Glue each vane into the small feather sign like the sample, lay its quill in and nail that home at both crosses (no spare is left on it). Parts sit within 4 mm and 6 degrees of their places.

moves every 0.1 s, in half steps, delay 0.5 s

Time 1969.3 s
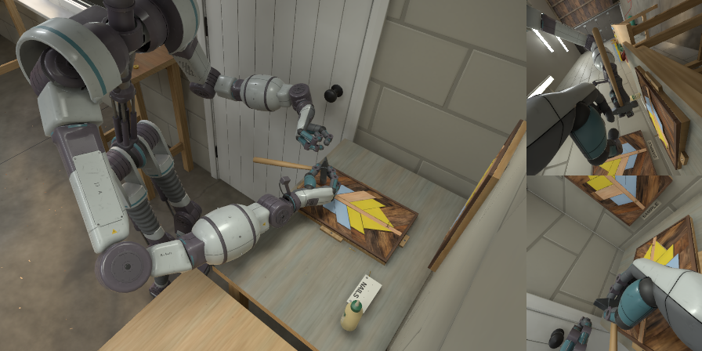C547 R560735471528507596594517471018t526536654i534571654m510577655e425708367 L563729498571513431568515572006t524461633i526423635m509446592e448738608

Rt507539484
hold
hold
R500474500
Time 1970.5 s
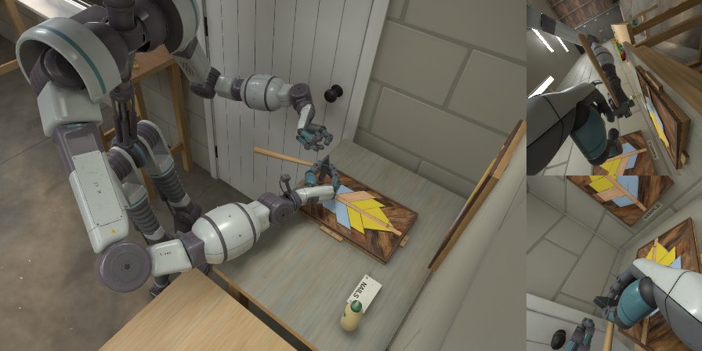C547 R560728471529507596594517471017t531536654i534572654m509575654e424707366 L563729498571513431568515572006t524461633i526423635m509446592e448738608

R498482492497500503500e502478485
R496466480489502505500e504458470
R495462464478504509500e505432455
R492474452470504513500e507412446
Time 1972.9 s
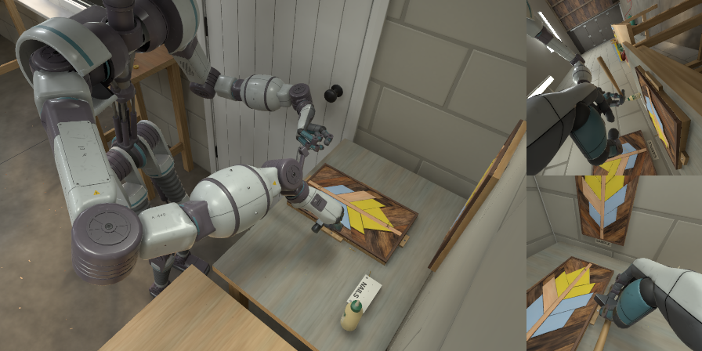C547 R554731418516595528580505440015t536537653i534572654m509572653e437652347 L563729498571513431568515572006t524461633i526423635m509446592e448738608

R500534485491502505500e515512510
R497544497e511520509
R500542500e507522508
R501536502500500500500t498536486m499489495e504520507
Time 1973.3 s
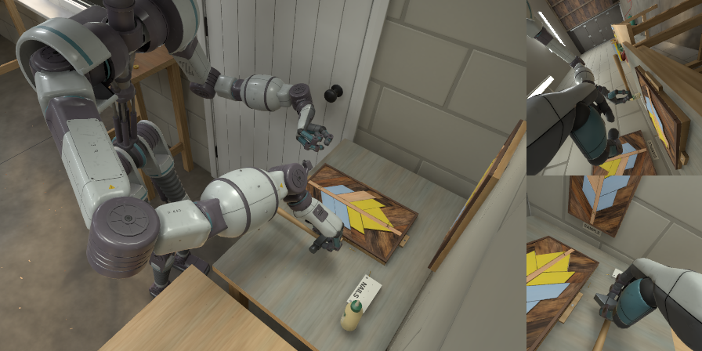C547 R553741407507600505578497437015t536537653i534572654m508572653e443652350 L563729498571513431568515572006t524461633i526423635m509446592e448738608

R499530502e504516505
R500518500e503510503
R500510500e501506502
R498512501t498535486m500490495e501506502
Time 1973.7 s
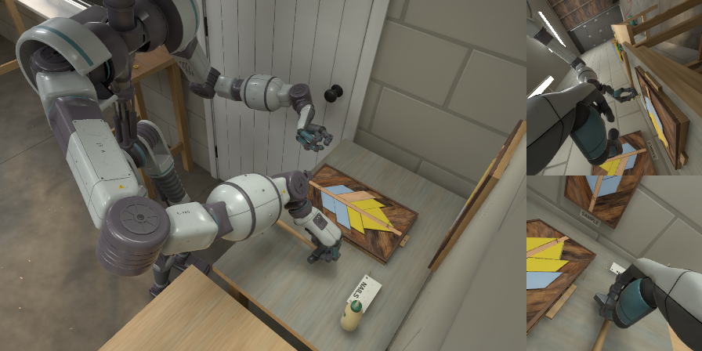C547 R553749405506600500577496437015t537537653i534572654m508571653e445655352 L563729498571513431568515572006t524461633i526423635m509446592e448738608

R498508501
hold
hold
R500500500t497534487
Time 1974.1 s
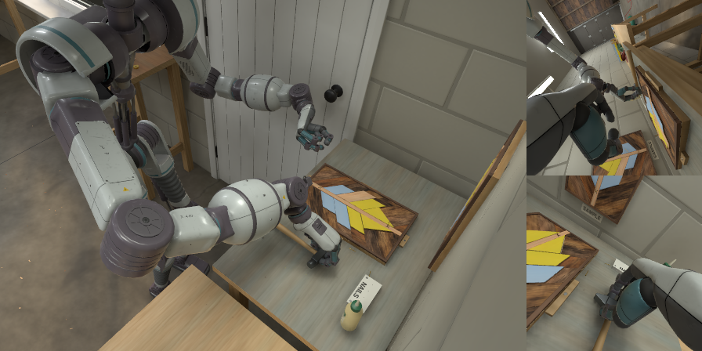C547 R553754405505600500577496437015t537537653i534573654m508572653e446658353 L563729498571513431568515572006t524461633i526423635m509446592e448738608

R500504500t497526492i497486495m499492497
Rt499509498i499495499m500497499
Rt500499500i501500500m500500499
Ri501500500m500500499
Ri500501500m500501500
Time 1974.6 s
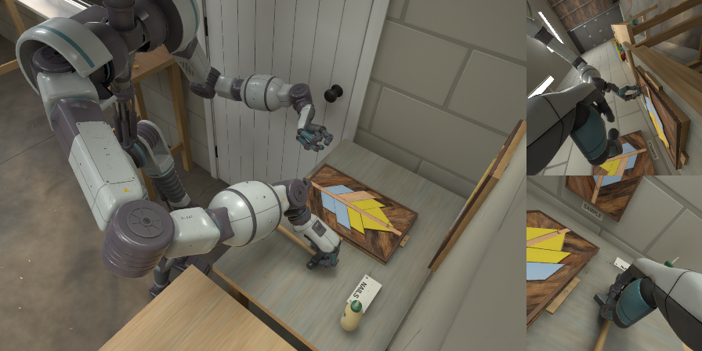C547 R553756405505600500577496437015t537537653i534573654m509572653e446658353 L563729498571513431568515572006t524461633i526423635m509446592e448738608

Rt499500500m500501500
Rt500498500i499503500m500503500
Rt494494500i500508499m500509500
Rt489491499i500512499m500511500
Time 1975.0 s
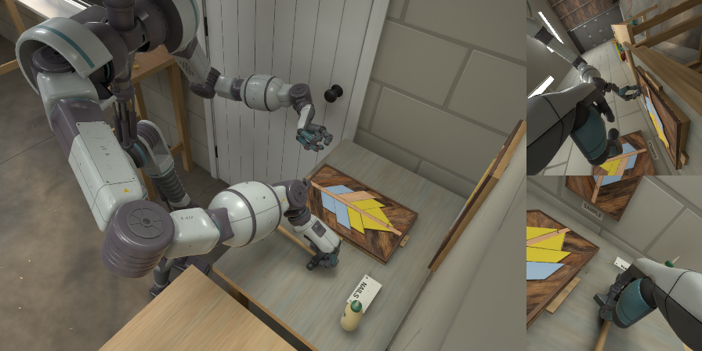C547 R553756405505600500577496437018t537535653i535574655m509573654e446659353 L563729498571513431568515572006t524461633i526423635m509446592e448738608

R500500500t487488500i500511500m500512501
Rt485490499
Rt487493499
Rt489497499
hold
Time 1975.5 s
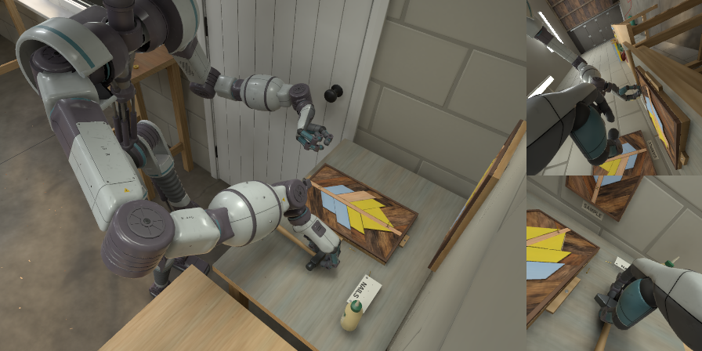C547 R553756405505600500577496437031t533530653i534582654m509582654e446659353 L563729498571513431568515572006t524461633i526423635m509446592e448738608

Rt497501500
Rt500502501
Rt502503501
Rt505503501
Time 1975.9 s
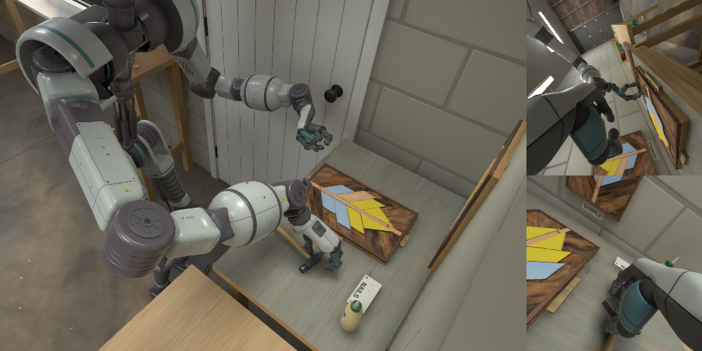C547 R553756405505600500577496437047t517521652i534589655m509589655e446659353 L563729498571513431568515572006t524461633i526423635m509446592e448738608

Rt506503500
R500498500
R500482500
R501464502t501501500
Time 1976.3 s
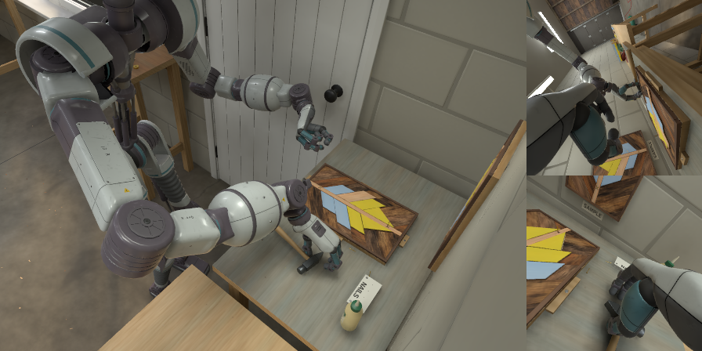C547 R552756405505600500577496437046t515523653i534589655m509589655e446659353 L563729498571513431568515572006t524461633i526423635m509446592e448738608

R502460506498496501500
R503470510495490504500e508474500
R506476513491482505500e513470502
R509476516492478507500
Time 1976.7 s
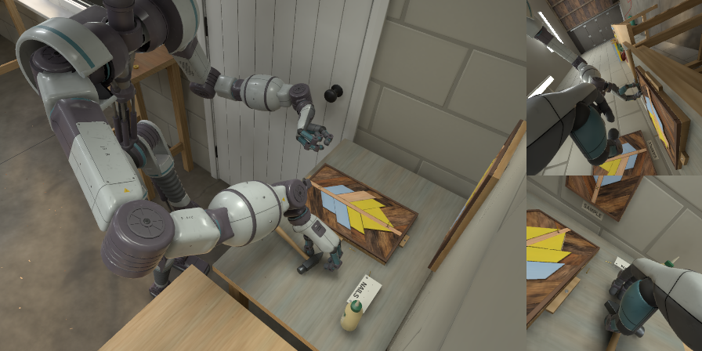C547 R552755405505600500577496437043t521526653i534589655m509589655e446658353 L563729498571513431568515572006t524461633i526423635m509446592e448738608

R505484515492482507500
R503486512495486504500
hold
R500496500498498501500
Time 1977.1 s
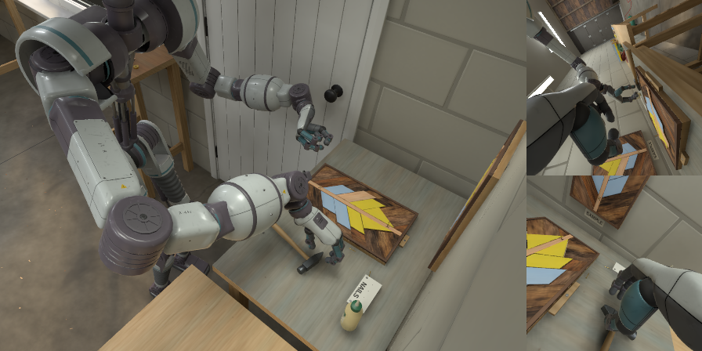C547 R553748407504600497582495443042t521526653i534589655m509589655e447653353 L563729498571513431568515572006t524461633i526423635m509446592e448738608

hold
R502500499
L503500495500498500500
L510498472500494500500
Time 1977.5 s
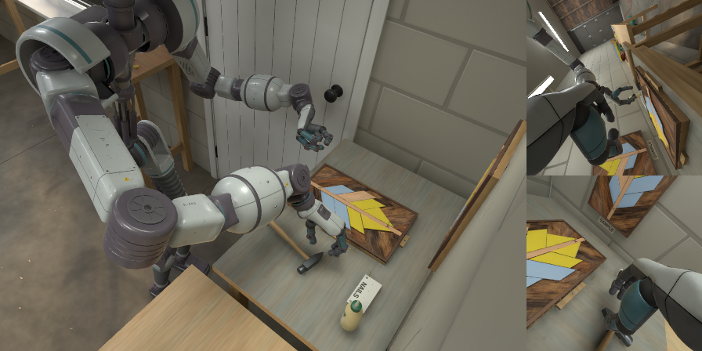C547 R554745409501600493588495452042t521526653i534589655m509589655e449650353 L563729498571513431568515572006t524461633i526423635m509446592e448738608

L519498446500488500500
L541498427500486500500
L560500422500488500500
L576498425500490500500
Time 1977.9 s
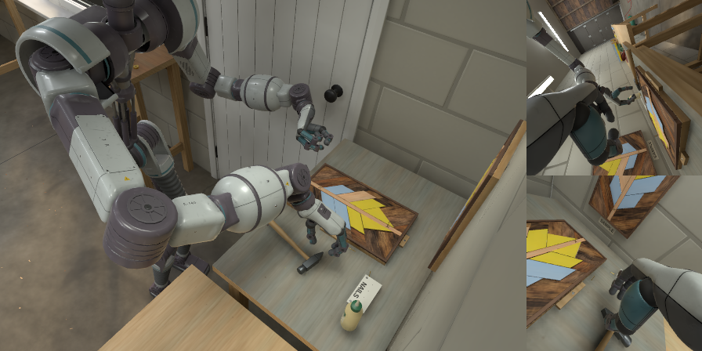C547 R554745409501600492588495452042t521526653i534589655m509589655e449650353 L563729498571513431567515572006t524461633i526423635m509446592e448738607

L584500433500492500500e576504440
L589500440500494500500
L590500446502496499500
L591500450
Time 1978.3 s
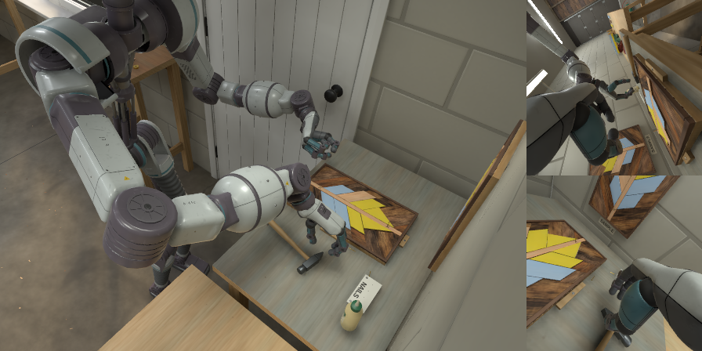C547 R554745409501600492588495452042t521526653i534589655m509589655e449650353 L572728484577513437561515578006t524461633i526423635m509446592e456742598

L591500454
L575502465501498502500
L555500475
L528500490
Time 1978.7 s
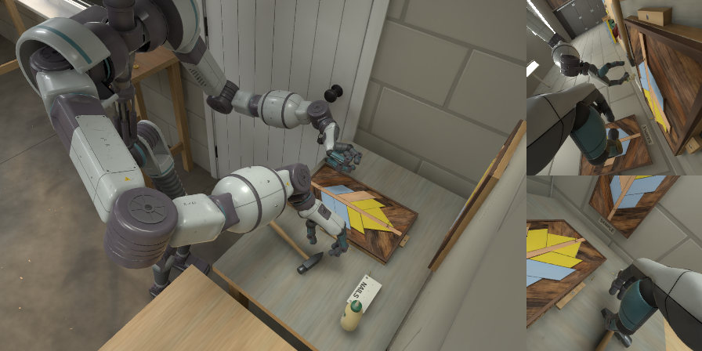C547 R554745409501600492588495452042t521526653i534589655m509589655e449650353 L591728471580512441558515580006t524461633i526423635m509446592e472742584

hold
hold
L500500500
R500500500500502500500
